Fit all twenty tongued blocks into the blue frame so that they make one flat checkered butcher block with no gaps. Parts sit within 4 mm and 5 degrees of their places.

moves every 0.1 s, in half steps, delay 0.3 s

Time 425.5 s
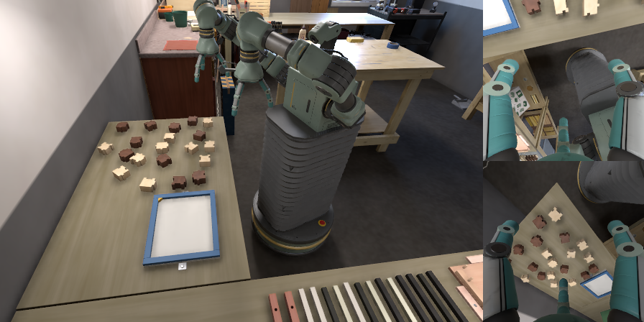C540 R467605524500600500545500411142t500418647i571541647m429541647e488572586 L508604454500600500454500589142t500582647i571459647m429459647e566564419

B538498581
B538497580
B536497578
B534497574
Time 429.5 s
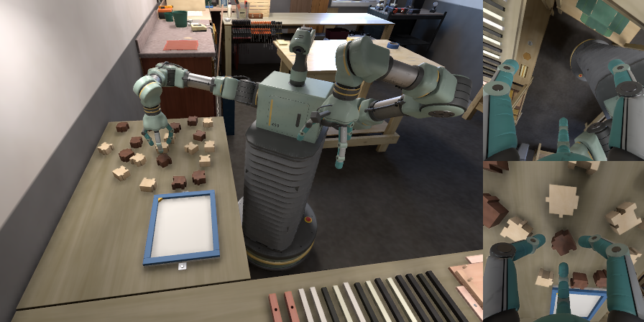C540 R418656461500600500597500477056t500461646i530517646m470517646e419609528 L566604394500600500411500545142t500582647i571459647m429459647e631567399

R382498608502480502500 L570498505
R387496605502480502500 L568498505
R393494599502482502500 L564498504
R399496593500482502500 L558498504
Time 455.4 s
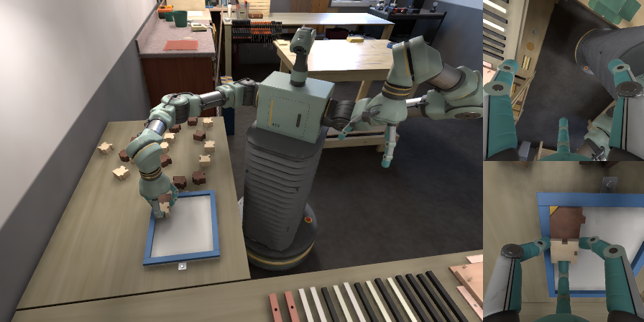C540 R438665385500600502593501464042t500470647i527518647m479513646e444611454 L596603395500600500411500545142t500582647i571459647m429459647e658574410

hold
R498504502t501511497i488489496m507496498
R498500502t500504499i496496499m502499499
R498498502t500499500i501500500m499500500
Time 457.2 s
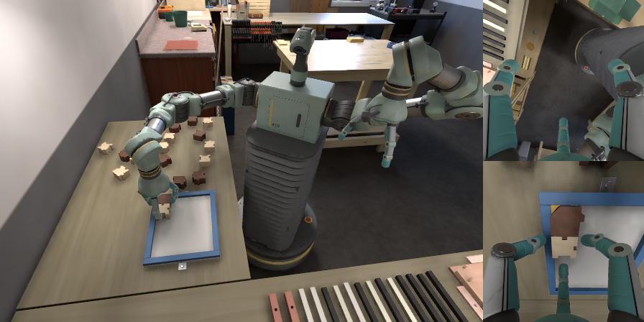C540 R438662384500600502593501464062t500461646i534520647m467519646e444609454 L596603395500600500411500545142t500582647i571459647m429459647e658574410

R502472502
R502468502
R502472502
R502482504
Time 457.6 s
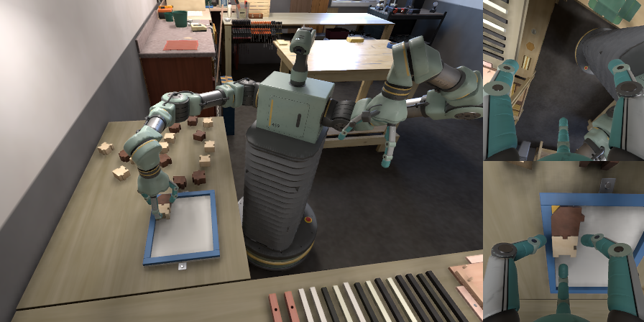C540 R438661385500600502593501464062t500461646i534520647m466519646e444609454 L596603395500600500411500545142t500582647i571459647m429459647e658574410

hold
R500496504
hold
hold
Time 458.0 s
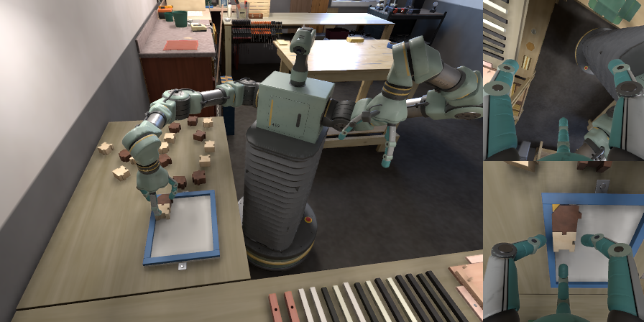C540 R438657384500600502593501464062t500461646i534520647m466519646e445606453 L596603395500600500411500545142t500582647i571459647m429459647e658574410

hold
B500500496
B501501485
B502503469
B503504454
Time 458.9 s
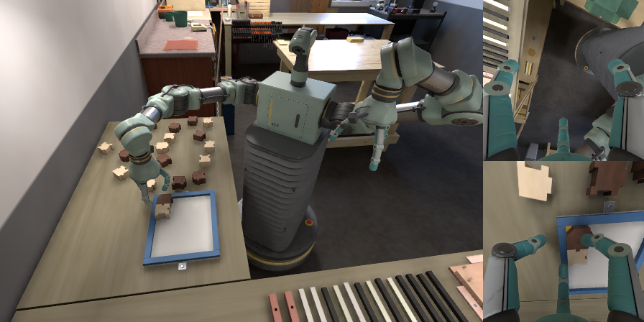C540 R427657396500600502589501455062t500461646i534520647m466519646e442606462 L586603391500600500416500554142t500582647i571459647m429459647e651574401

B505505432
B505504440
B504503452
B502502467
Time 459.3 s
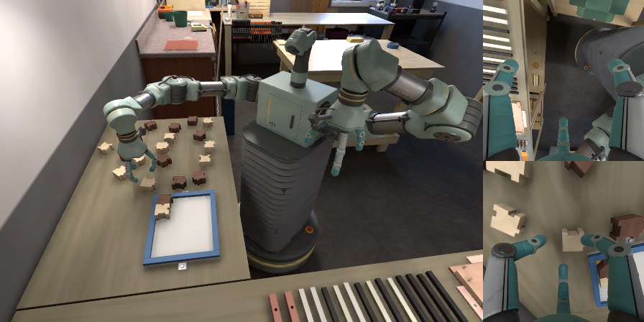C540 R409657423501600502578501438062t500461646i534520647m466519646e438606484 L563603386500600500428500570142t500582647i571459647m429459647e630574383

B501501483
hold
hold
hold
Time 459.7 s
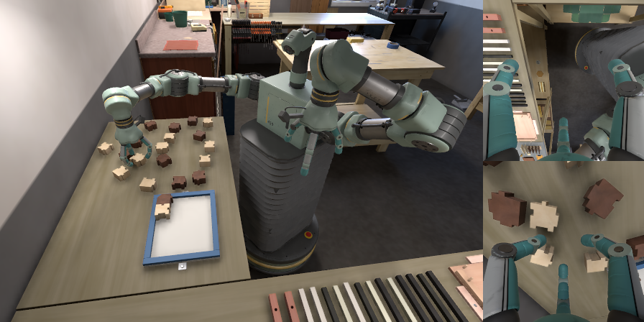C540 R401657441501600502570500428062t500461646i534520647m466519646e437606500 L549603385500600500438500578142t500582647i571459647m429459647e612574372

hold
hold
hold
hold
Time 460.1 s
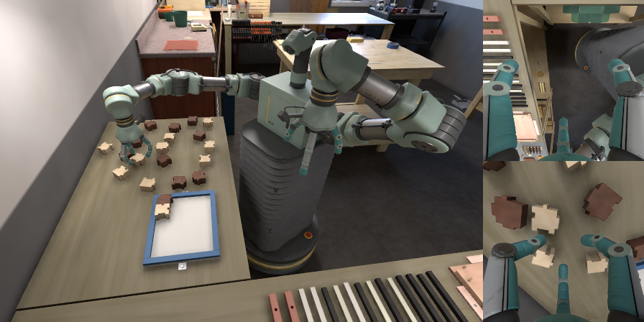C540 R401657442501600502570501428062t500461646i534520647m466519646e437606501 L549603385500600500438500578142t500582647i571459647m429459647e611574372

R504498504500498500500
R508498507500492500500
R519496513500478500500
R533496520500462500500
R548496529500442500500
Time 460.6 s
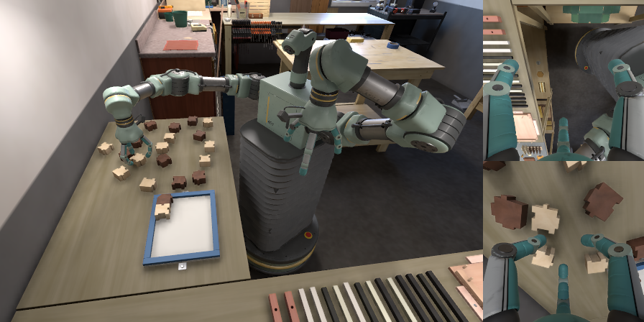C540 R401657442501600502570501429062t500461646i534520647m466519646e437606501 L549603385500600500438500578142t500582647i571459647m429459647e611574372

R562498536500426500500
R569498541500414500500
R575498543500408498500
R575498545500406498500
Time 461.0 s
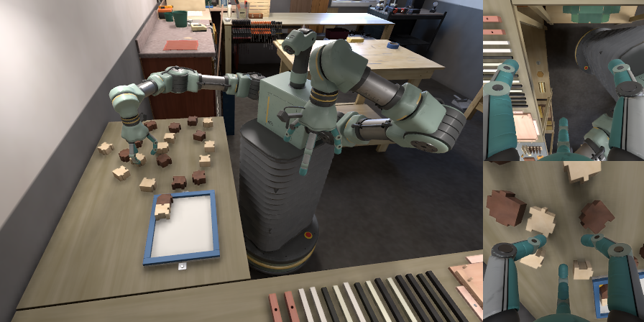C540 R407657445500600502585501447062t500461646i534520647m466519646e435605507 L549603385500600500438500578142t500582647i571459647m429459647e611574372

R575498545500406498500
R575498545500406498500
R575498545500406498500
R575498543500406498500
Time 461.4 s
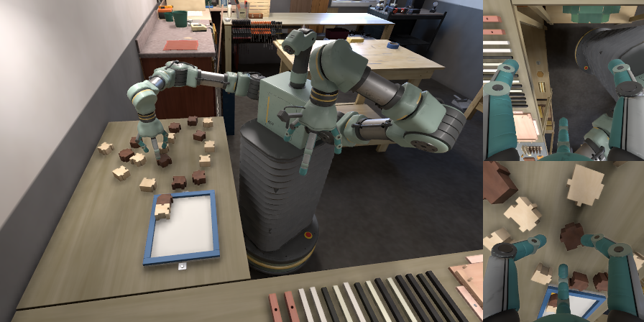C540 R418657451499600502600501492062t500461646i534520647m466519646e433603518 L549603385500600500438500578142t500582647i571459647m429459647e611574372

R575496543500406498500
R575498543500406498500
R575498543500406498500
R575498543500406498500
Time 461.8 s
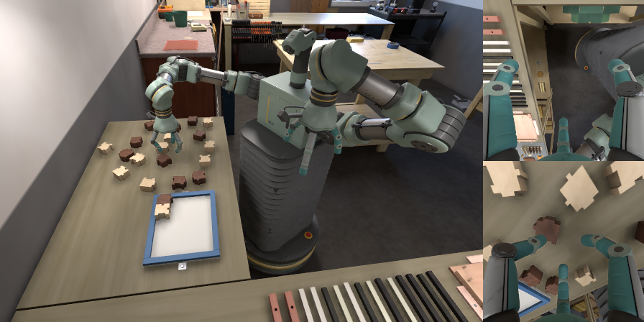C540 R432657459498600502585500552062t500461646i534520647m466519646e433602528 L549603385500600500438500578142t500582647i571459647m429459647e611574372

R575498543500408498500
R575498545500408498500
R575496545500406498500
R575498543500406498500
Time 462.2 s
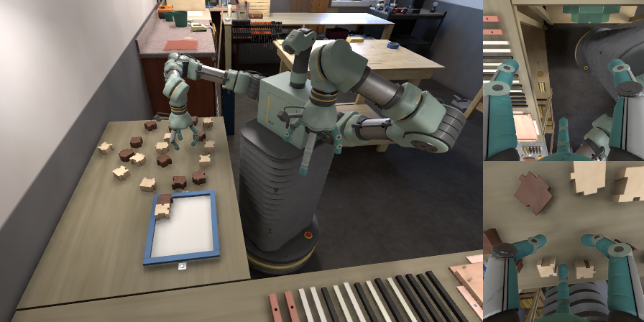C540 R444657466498600501545500589062t500461646i534520647m466519646e433600534 L549603385500600500438500578142t500582647i571459647m429459647e611574372

R575498543500408496500
R569504541500414496500
R562510536500422498500
R548520529500440498500
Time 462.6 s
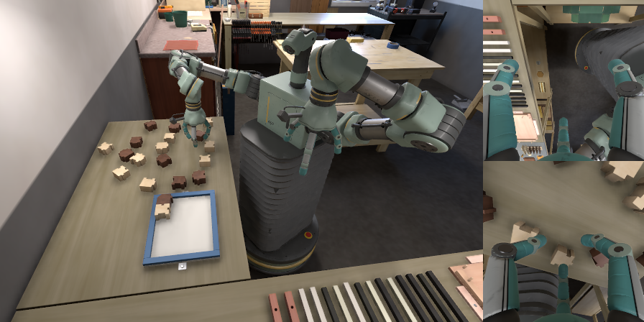C540 R457657473499600500491500600062t500461646i534520647m466519646e434598539 L549603385500600500438500578142t500582647i571459647m429459647e611574372

R535524520500458498500
R519522511500476498500
R510514507
hold
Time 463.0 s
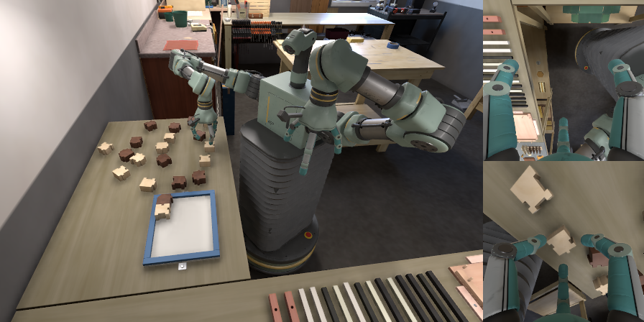C540 R467659479500600500450500586062t500461646i534520647m466519646e434598540 L549603385500600500438500578142t500582647i571459647m429459647e611574372

R502502502
hold
hold
hold
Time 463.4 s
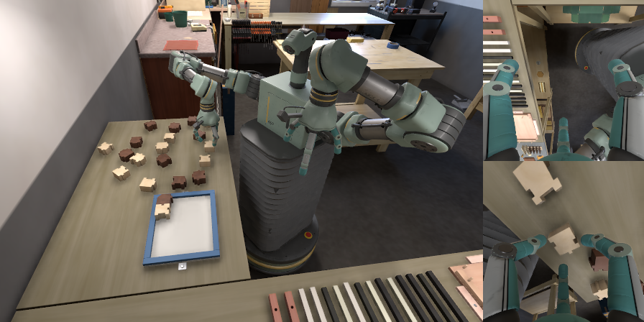C540 R469662480500600500443500582062t500461646i534520647m466519646e434600540 L549603385500600500438500578142t500582647i571459647m429459647e611574372

hold
hold
hold
R500498500
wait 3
R502502502
R502508502
R502518502
R500526502
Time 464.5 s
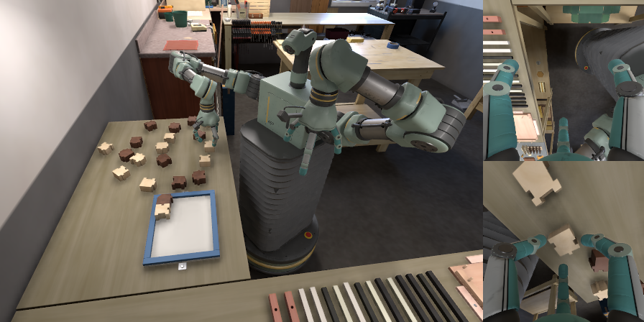C540 R469662479500600500444500583062t500461646i534520647m466519646e433600540 L549603385500600500438500578142t500582647i571459647m429459647e611574372

R502524502
R502518502
R502508502
hold
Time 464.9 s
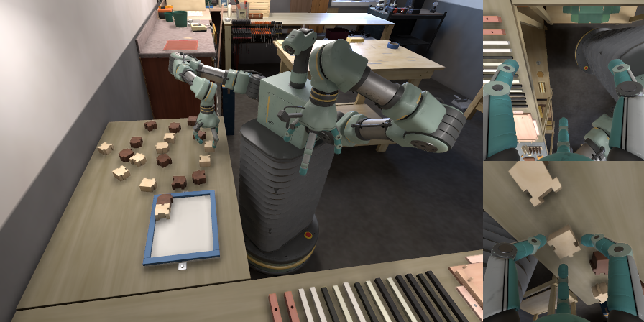C540 R469665479500600500444500583062t500461646i534520647m466519646e433602540 L549603385500600500438500578142t500582647i571459647m429459647e611574372

hold
Rt500504500i496498500m503499500
Rt500511500i490494500m510495500
Rt500512500i490494500
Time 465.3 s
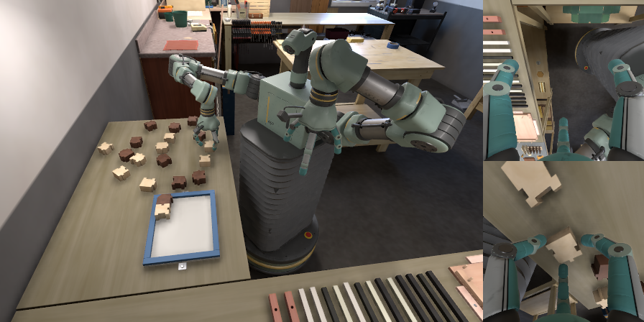C540 R469667479500600500444500583062t500461646i534520647m466519646e433603539 L549603385500600500438500578142t500582647i571459647m429459647e611574372

Rt500512500i490494500m510494500
Rt500502499i497498499m503497499
Rt500505497i492495496m509493496
Rt500510496i486492494m514490494
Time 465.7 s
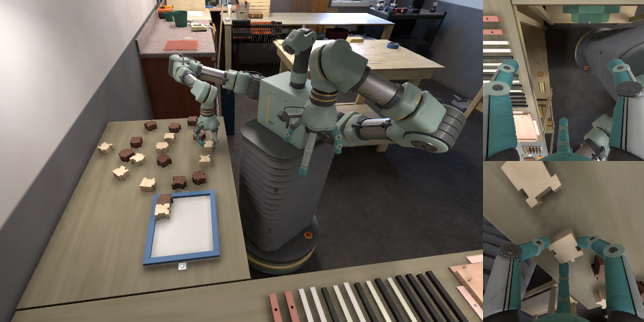C540 R469667479500600500444500583050t500468647i528517647m471518647e433603539 L549603385500600500438500578142t500582647i571459647m429459647e611574372

Rt500512496i486492494m515491494
Rm514491495
hold
hold
R500494502i488493495
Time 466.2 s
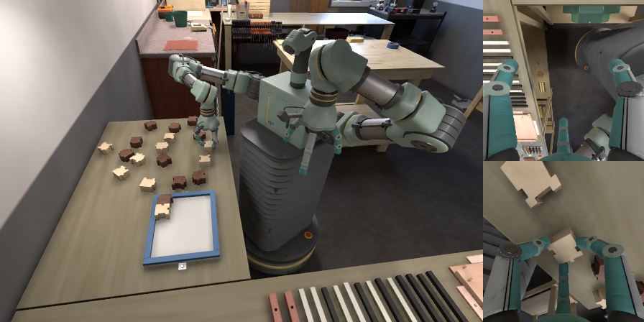C540 R469667479500600500444500583047t500468647i526515646m472517647e433603540 L549603385500600500438500578142t500582647i571459647m429459647e611574372

R500488502
R500470502
R502454500500502500500
R501440492500508500500
R497436484500518500500
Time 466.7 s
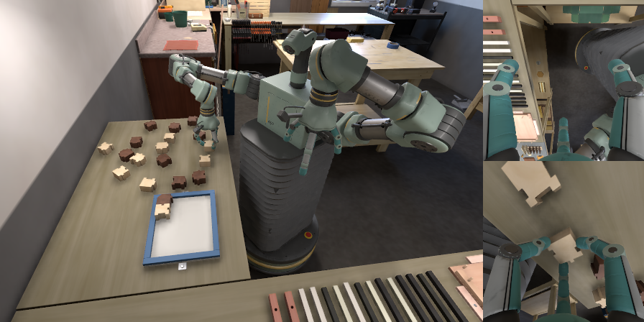C540 R469667480500600500444500583047t500468647i526515646m472517647e433603540 L549603385500600500438500578142t500582647i571459647m429459647e611574372

R492446465500538500500
R487460449500556500500
R483478433500574500500
R481490423500584500500
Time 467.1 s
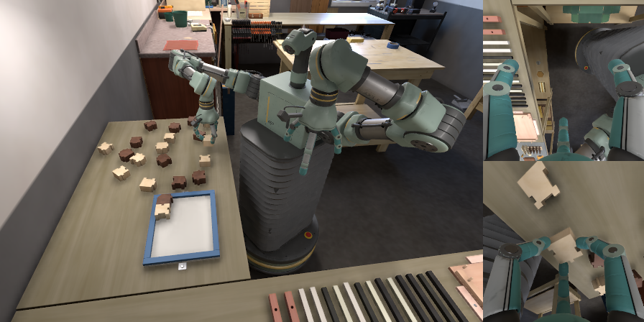C540 R468658478500600500447500585047t500468647i526515646m472517647e434598539 L549603385500600500438500578142t500582647i571459647m429459647e611574372

R480496416500592502500
R480498414500594502500i488493496m513490495
R480498416500594502500
R480498416500594500500
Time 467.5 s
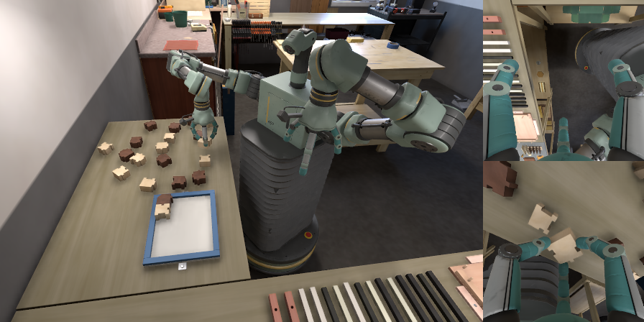C540 R465654466501600500489500599047t500468647i526515646m472517647e434596531 L549603385500600500438500578142t500582647i571459647m429459647e611574372

R478496416498594500500
R478498414498594500500
R478498414500594502500
R480498414500594502500
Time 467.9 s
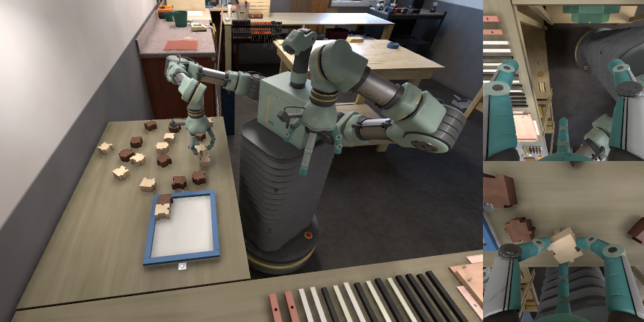C540 R461654451500600501544499590047t500468647i526515646m472516647e435597518 L549603385500600500438500578142t500582647i571459647m429459647e611574372

R480496416500594502500
R478496416498594502500
R478496416498594500500
R478498416498594500500
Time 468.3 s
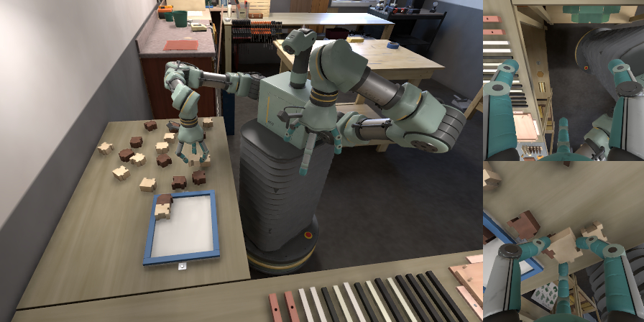C540 R458654436500600501585499553047t500468647i526515646m472516647e437599505 L549603385500600500438500578142t500582647i571459647m429459647e611574372

R478498416498594500500
R478498416500594502500
R480498416500594502500
R480498416500592502500
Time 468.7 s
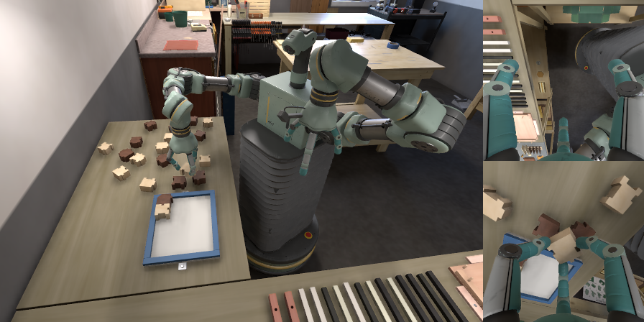C540 R454653421501600500600499500047t500468647i526515646m472516647e442601492 L549603385500600500438500578142t500582647i571459647m429459647e611574372

R481500423498586502500
R483504433498576500500
R485510451498560500500
R490516467498540502500
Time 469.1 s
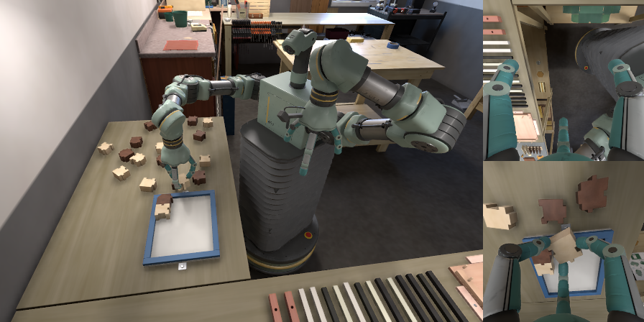C540 R450654406500600501585500448047t500468647i526515646m472516647e450602478 L549603385500600500438500578142t500582647i571459647m429459647e611574372

R495514484498522502500
R498510494
hold
R502500504t500512496i489493496m513489494
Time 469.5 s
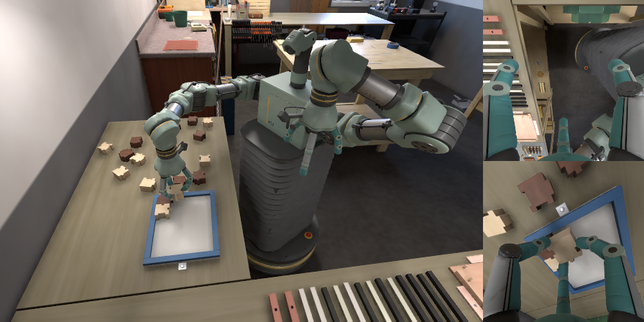C540 R448656397500600500563500422047t500468647i526515646m472516647e459605468 L549603385500600500438500578142t500582647i571459647m429459647e611574372

hold
hold
hold
hold
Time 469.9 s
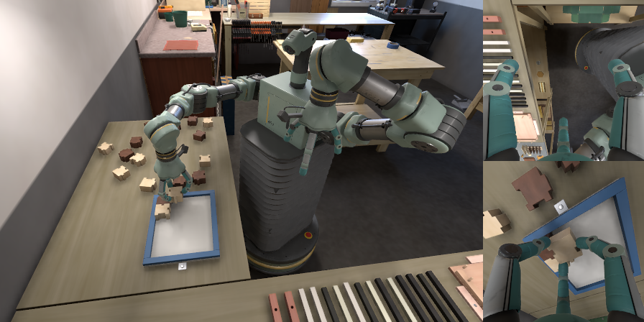C540 R447657397500600500561500421047t500468647i526515646m471516647e459606466 L549603385500600500438500578142t500582647i571459647m429459647e611574372

hold
R502496506
R502496506500502500500
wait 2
R500498504500500500500
hold
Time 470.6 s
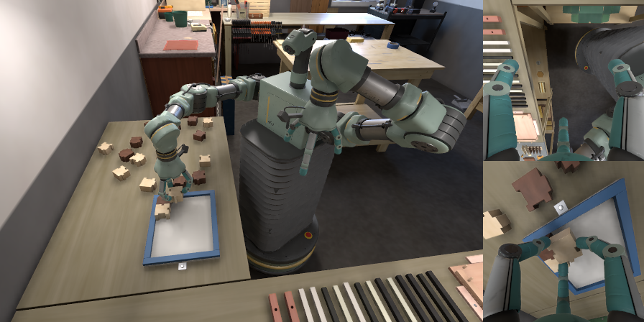C540 R447657397500600500561500421047t500468647i526515646m471516646e459606467 L549603385500600500438500578142t500582647i571459647m429459647e611574372

hold
R504498506500500502500
R504500506500500504500
Ri490493497
R502500504
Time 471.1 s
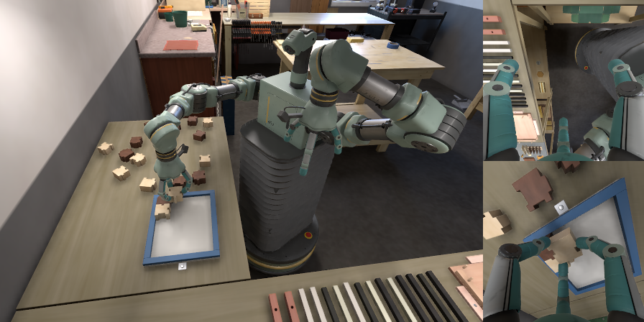C540 R447657397500600500561500421047t500468647i526515646m471516646e459606467 L549603385500600500438500578142t500582647i571459647m429459647e611574372

hold
hold
hold
R502498502
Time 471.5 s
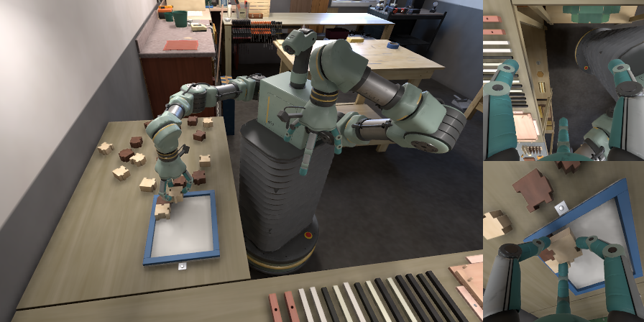C540 R447657397498600500561501421047t500468647i526515646m472516646e459606467 L549603385500600500438500578142t500582647i571459647m429459647e611574372

R504500502502500502500
R504502502
R502504502
R502504504
R500506504
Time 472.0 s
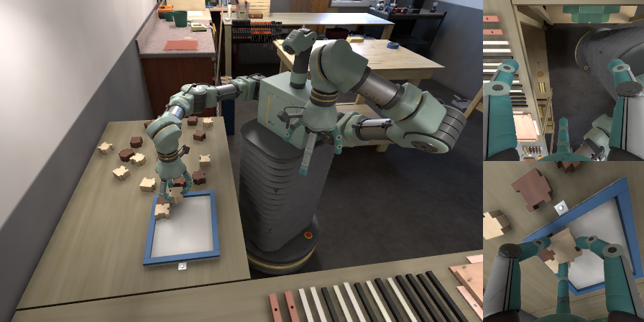C540 R448658397497600500561502421047t500468647i526515647m472516646e459606467 L549603385500600500438500578142t500582647i571459647m429459647e611574372

hold
hold
hold
R502504504498500498500
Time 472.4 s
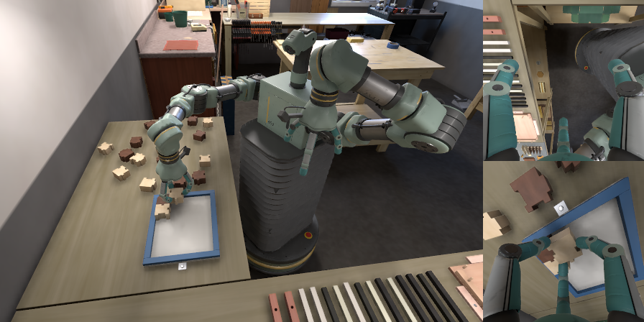C540 R448659397497600501561502421047t500468647i526515647m472516646e459607466 L549603385500600500438500578142t500582647i571459647m429459647e611574372

R500510506498500496500
R500516506
R500520506
R502522504
R502520504
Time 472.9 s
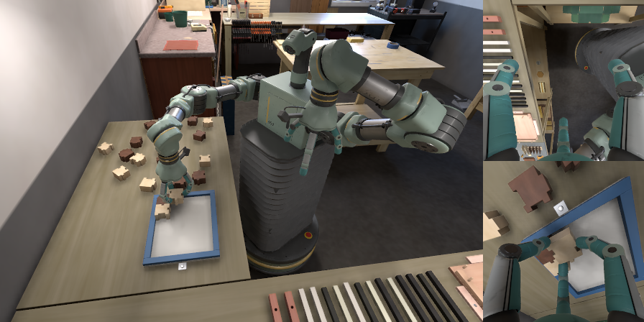C540 R448660397498600500561501421047t500468647i526515647m472516646e459607467 L549603385500600500438500578142t500582647i571459647m429459647e611574372

hold
hold
hold
R500500504t500509497i493496498m509492497
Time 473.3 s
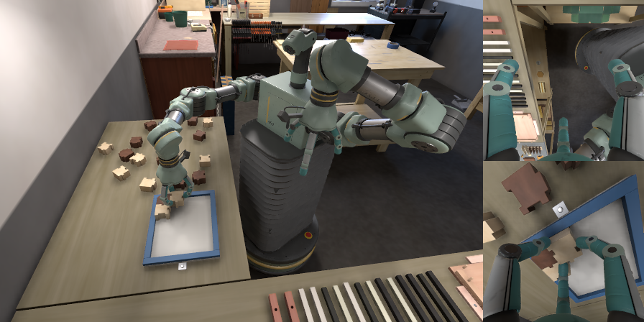C540 R448663397499600500561501421047t500468647i527515647m472516646e458610467 L549603385500600500438500578142t500582647i571459647m429459647e611574372

Rt500503499i497499499m503497499
R500498504t500499500i501500500m499500500
R500496504t500498500i502501500m498501500
R500490504t500497500i502502500m497501500
R500484504500500498500t500496500i503502500m496501500
R502476502t500495500i505503500m494502501
R504474498t500497500
